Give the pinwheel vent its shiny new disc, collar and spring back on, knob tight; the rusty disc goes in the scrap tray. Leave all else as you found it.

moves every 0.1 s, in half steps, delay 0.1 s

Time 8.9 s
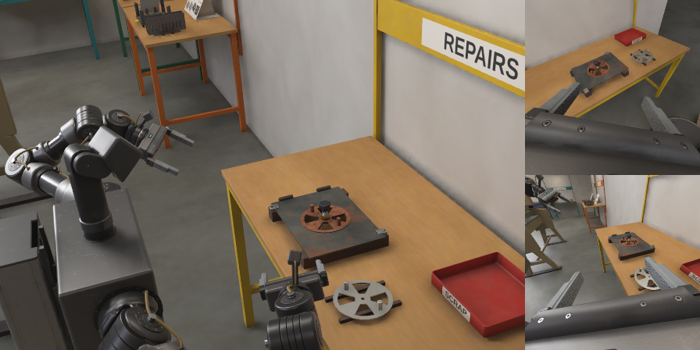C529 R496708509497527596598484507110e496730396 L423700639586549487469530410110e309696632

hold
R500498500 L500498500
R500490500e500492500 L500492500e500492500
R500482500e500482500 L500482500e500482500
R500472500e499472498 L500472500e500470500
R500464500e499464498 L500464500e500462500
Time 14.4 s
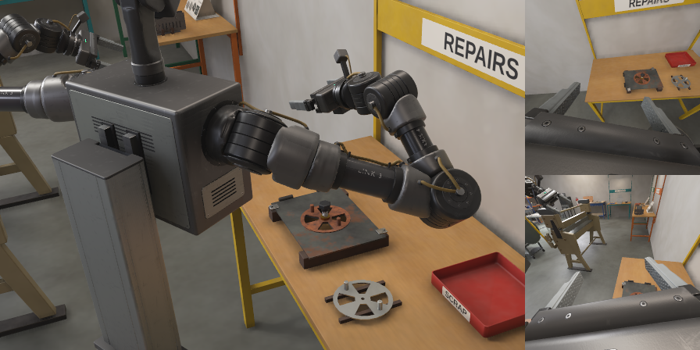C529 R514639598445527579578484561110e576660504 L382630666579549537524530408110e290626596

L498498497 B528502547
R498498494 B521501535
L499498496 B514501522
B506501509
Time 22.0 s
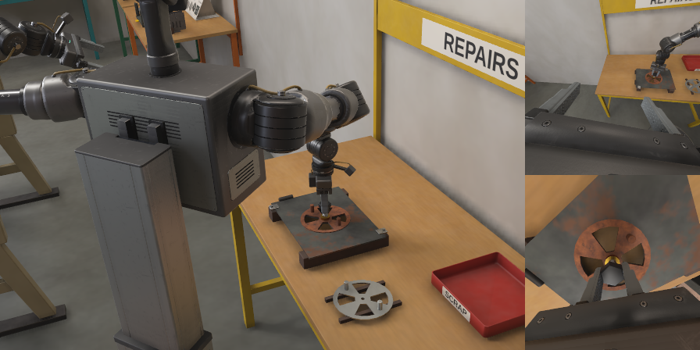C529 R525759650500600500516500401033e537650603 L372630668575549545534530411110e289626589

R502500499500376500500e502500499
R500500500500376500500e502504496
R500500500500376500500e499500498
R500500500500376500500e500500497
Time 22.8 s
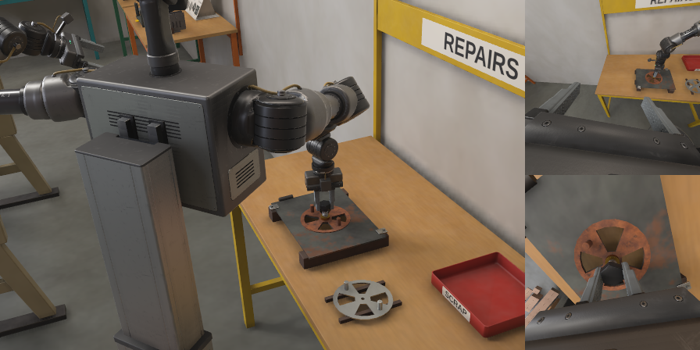C529 R525759650500600500595500530033e537650603 L372630668575549545534530411110e289626589

R500500500500376500500e500498500
R500500500500376500500e500500500
R500500500500384500500e500498500
R500500500500424500500
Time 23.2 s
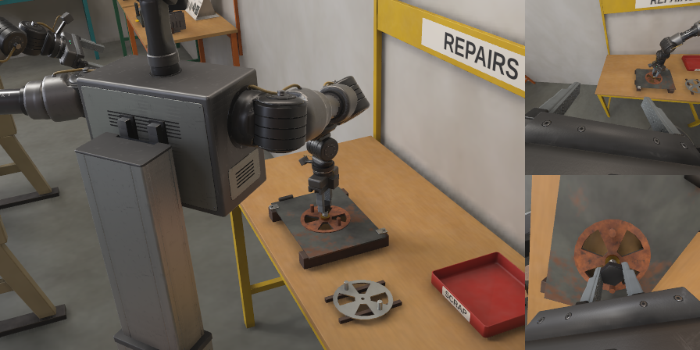C529 R525759650500600500540500592033e537650603 L372630668575549545534530411110e289626589

R500500500500466500500
hold
hold
R499500498500502500515
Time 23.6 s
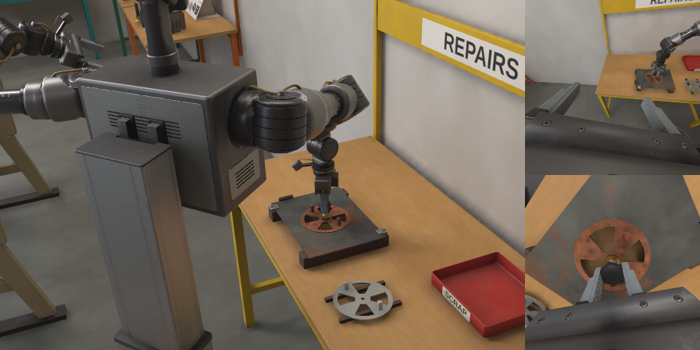C529 R525759650500600500516500599033e537649604 L372630668575549545534530411110e289626589

hold
hold
hold
R501498502500508500500
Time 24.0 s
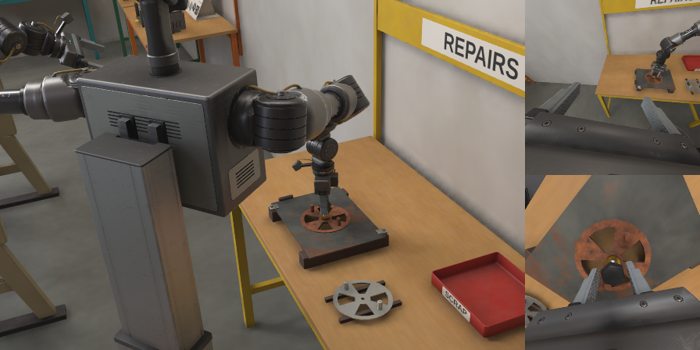C529 R525759650500600500517500599048e537649604 L372630668575549545534530411110e289626589

R501500502500548500500
R500500500500592500500
R500500497498618501500
R502500499500626500500
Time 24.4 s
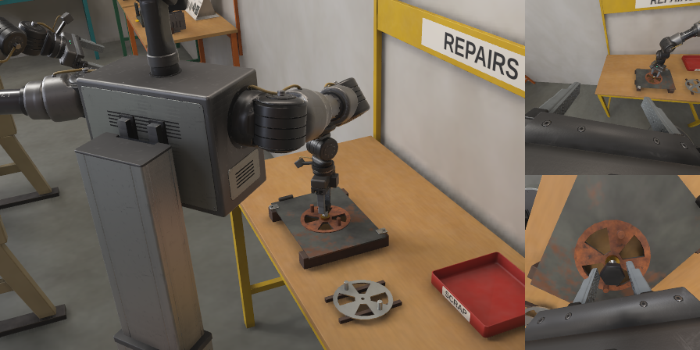C529 R524759650500600500555500583048e538653602 L372630668575549545534530411110e289626589

R502500499500626500500
R500500500500626500500
R500500500500626500500
R502500499500626500500
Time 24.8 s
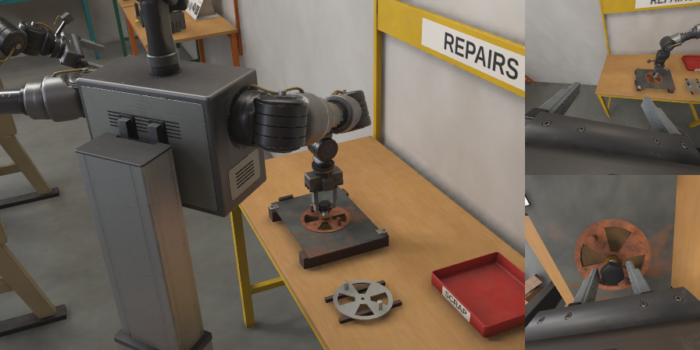C529 R525758650500600500599500511048e539659599 L372630668575549545534530411110e289626589

R502500499500624500500
R500500500500626500500
R500500500500626500500
R500500500498624501500
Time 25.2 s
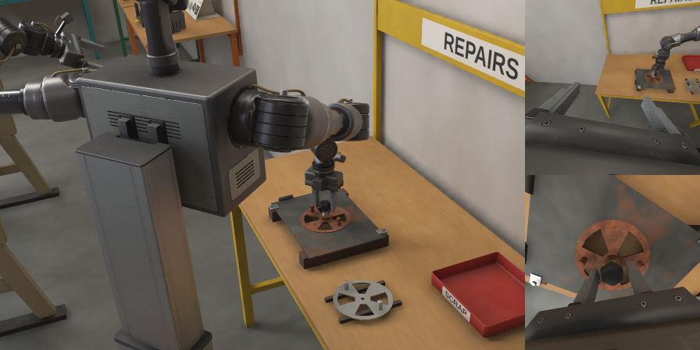C529 R525758650500600500579500439048e539663597 L372630668575549545534530411110e289626589

R500502500498624501500
R498500501500624500500
R499500498499626498500
R502500499499628498500
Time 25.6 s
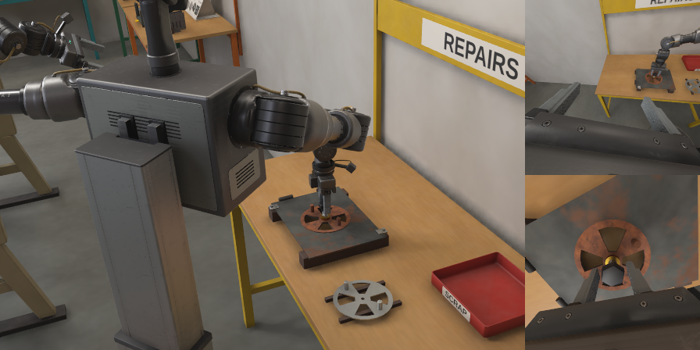C529 R525759650500600500494500400048e538669595 L372630668575549545534530411110e289626589

R500500500500626500500
R500500500500624500500
R500500500500626500500
R499500498500626500500
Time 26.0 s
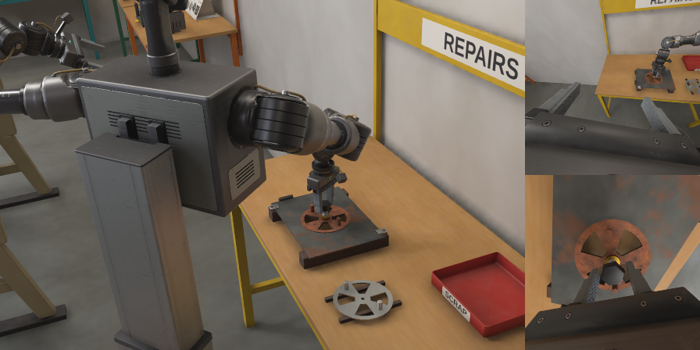C529 R525758650500600500419500441048e536673593 L372630668575549545534530411110e289626589

R500500500500624500500
R500500500500626500500
R500500500500624500500
R500500500500618500460
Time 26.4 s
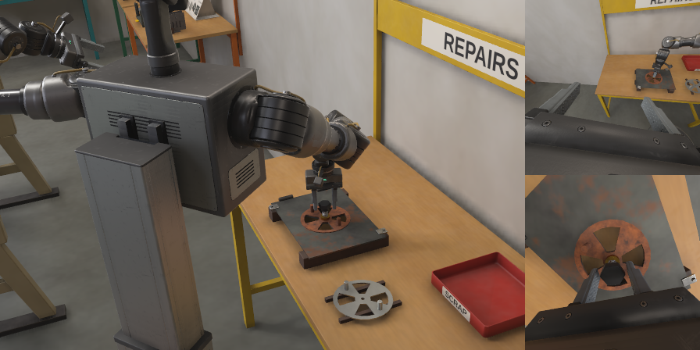C529 R525758650500600500403500524048e534677592 L372630668575549545534530411110e289626589

R502500499500578500460
R500500500500534500460
R500500500500506500466
R500500500500492500500
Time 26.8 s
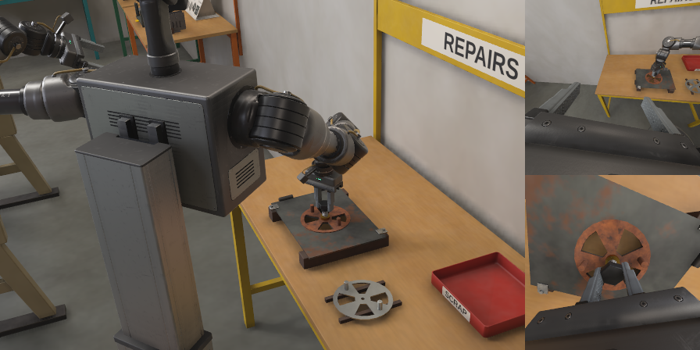C529 R525758650500600500424500564033e534678591 L372630668575549545534530411110e289626589

R500500500500452500500
R500500500500408500500
R500500500500382500500
R500500500500378500500
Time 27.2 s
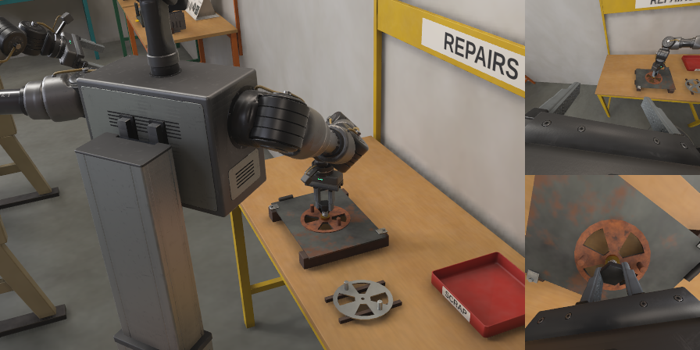C529 R525758650500600500404500528033e534676592 L372630668575549545534530411110e289626589

R500500500500380500500
R502500499500378500500
R502500499500380500500
R502500499500378500500
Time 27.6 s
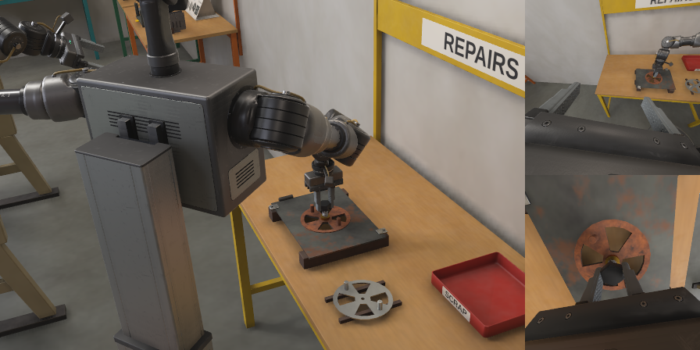C529 R525758650500600500415500447033e536672594 L372630668575549545534530411110e289626589

R500500500500378500500e507476510
R500500500500378500500
R500500500500380500500
R500500500500378500500
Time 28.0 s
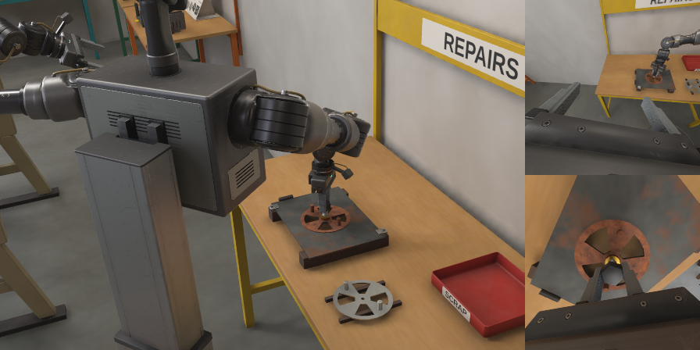C529 R525758650500600500483500401033e537668596 L372630668575549545534530411110e289626589

R500500500500378500500
R500500500500380500500
R500500500501380502500
R500500500501378502500
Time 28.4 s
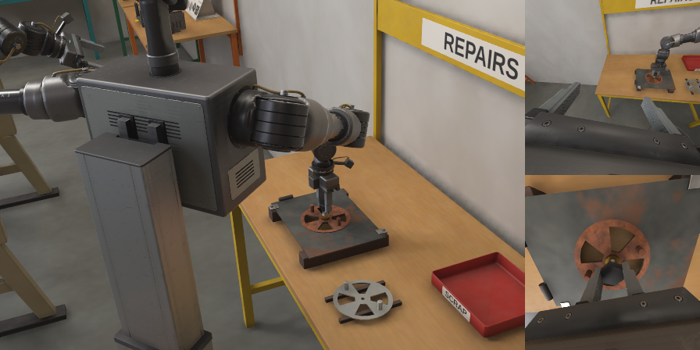C529 R525758650500600500562500422033e538664597 L372630668575549545534530411110e289626589

R500500500501376502500
R500500500501378502500
R500500500501380502500
R500500500500380500500
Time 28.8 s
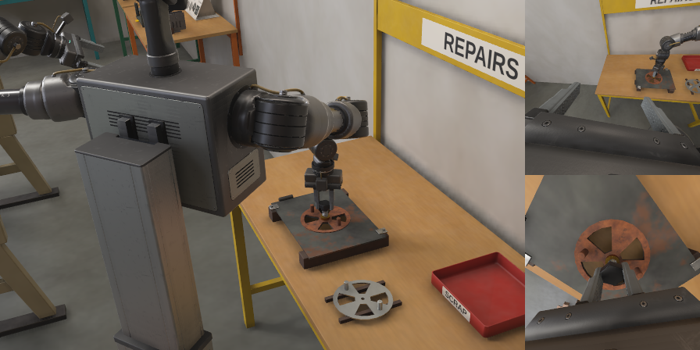C529 R525758650500600500600500495033e539659599 L372630668575549545534530411110e289626589

R500500500500378500500
R500500500500378500500
R500500500500378500500
R500500500500380500500
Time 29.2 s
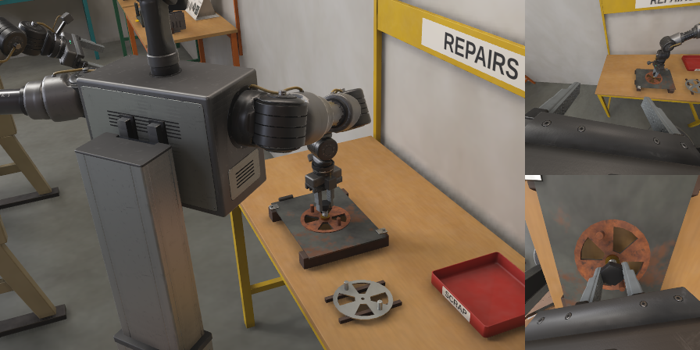C529 R525758650500600500577500564033e538655601 L372630668575549545534530411110e289626589

R500500500500380500500
R500500500500386500500
R500500500500426500500
R500500500500468500500
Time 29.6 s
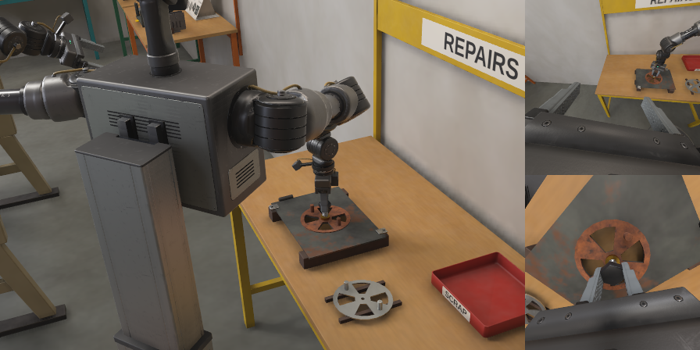C529 R525758650500600500498500600033e537649604 L372630668575549545534530411110e289626589

hold
hold
hold
R500500500500500500515
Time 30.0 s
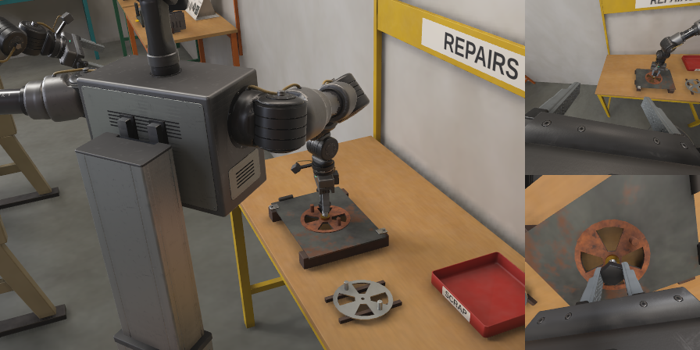C529 R525758650500600500491500600033e537648604 L372630668575549545534530411110e289626589

hold
hold
R502500499
R502500499500528500500
